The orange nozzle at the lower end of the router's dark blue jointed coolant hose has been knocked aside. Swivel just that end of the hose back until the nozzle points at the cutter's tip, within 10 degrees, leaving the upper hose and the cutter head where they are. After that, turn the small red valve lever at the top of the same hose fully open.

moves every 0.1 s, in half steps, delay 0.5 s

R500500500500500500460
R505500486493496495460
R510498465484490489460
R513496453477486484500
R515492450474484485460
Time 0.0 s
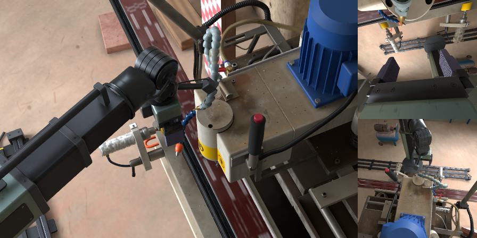C556 R473769429500600500537500407094e456721411

R517490451473484483500
R519486452474486482500
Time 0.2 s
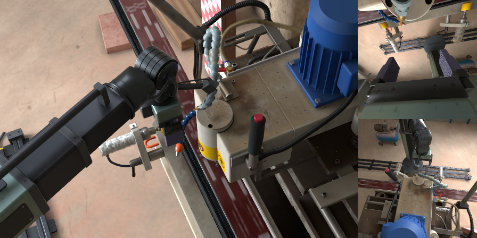C556 R473769429500600499537499407094e456721411

R518484454474486482500
R519482455475484483500
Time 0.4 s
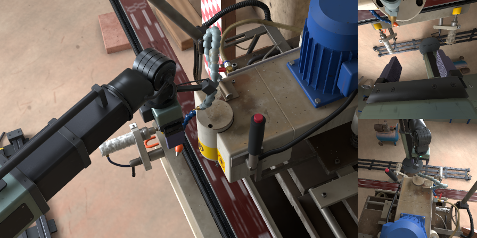C556 R475769424506600492541491409074e455721410

R520478458474484485500
R519476459473486483500
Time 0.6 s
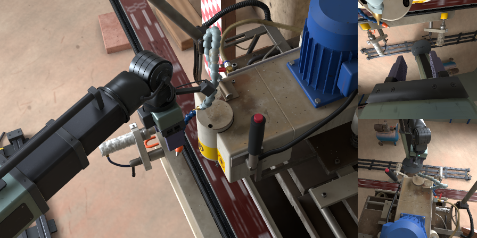C556 R476768419512598483546479414054e454721409

R519474462474486482500
R520470465474484482500
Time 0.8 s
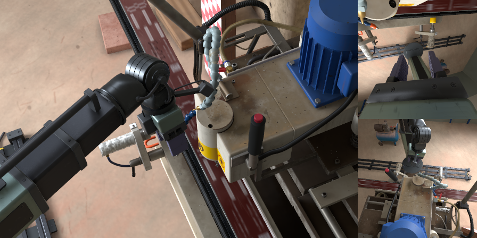C556 R478767414520595475549468419042e452721408

R520468468474484482500
R518466471475484483500
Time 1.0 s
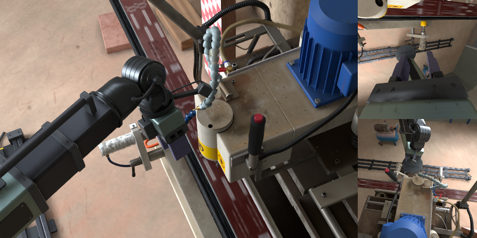C556 R480765409527591467551458425042e451721407

R517464473475484483500
R517462475475486483500
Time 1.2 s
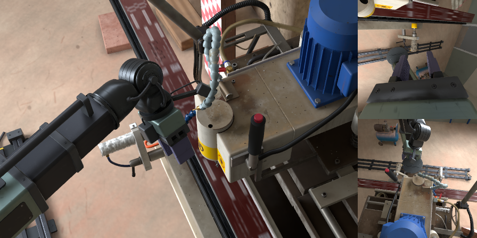C556 R482762404534585460552447433042e449721406

R518460478475486483500
R516458480473484483500
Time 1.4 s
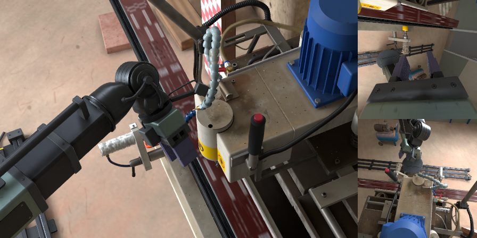C556 R484759401542578454552438442042e447721405

R514456483473484483500
R512456486475486483500
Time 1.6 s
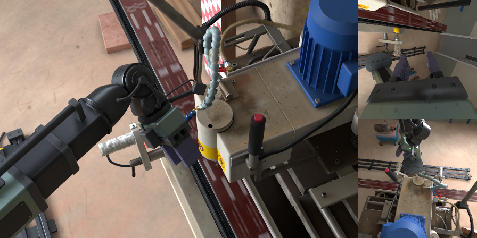C556 R486755397550571450551430451042e446721403

R508468491482490487500
R505484496
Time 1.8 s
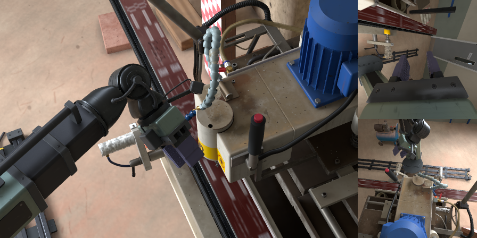C556 R488751395557563447549422461042e444721402

hold
hold
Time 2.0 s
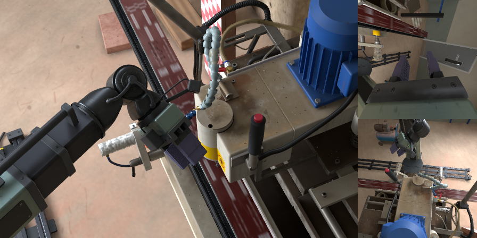C556 R490747392564553444546416473042e443721401

hold
B500503500
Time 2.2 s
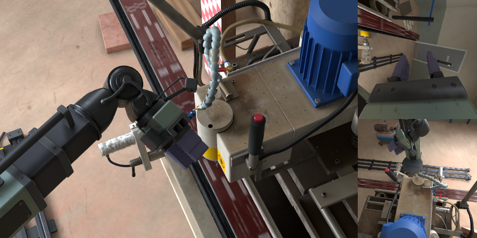C556 R491743391569545443543411482042e441721400

B500512500
B500525500
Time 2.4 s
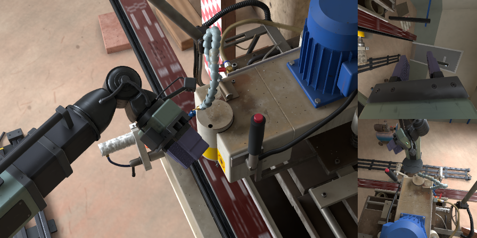C556 R491741391570543443542411484042e441721400

B500537500
B500547500
B500555500
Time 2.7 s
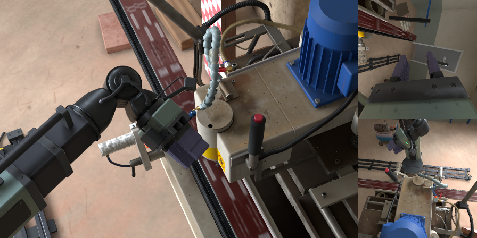C556 R491741391570543443542411484042e441720400

B499560500
B499563500
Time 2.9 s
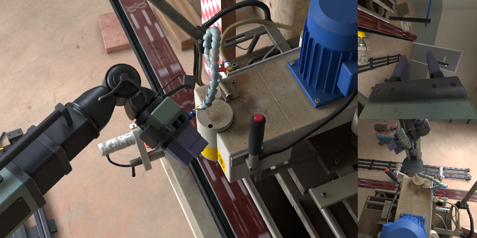C556 R490741393570543443542411484042e440720402

B500564500
B500562500
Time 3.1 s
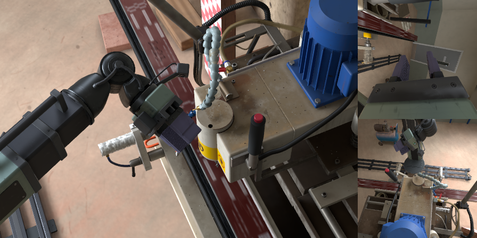C556 R487741402570543443542411484042e437720409

B500557500
B500550500
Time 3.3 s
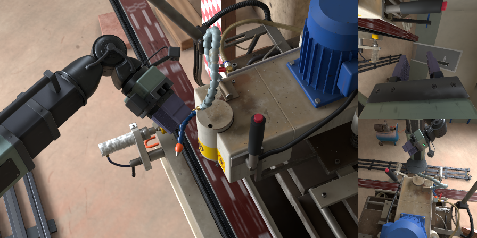C556 R482741414570543443542411484042e433720420

B500541500
B500531500
